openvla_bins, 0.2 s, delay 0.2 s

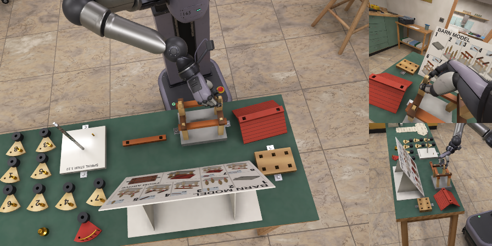R 103 -68 885, 63 32 71, 9 87 -48, 8, tips 15 25 105, 13 52 105, 6 38 53, -8 36 47. Base. Camera 958, -9 -43 -90

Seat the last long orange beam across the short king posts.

128 128 128 128 128 128 46 128 130 129 128 128 128 128 128 131 128 127 130 128 128 128
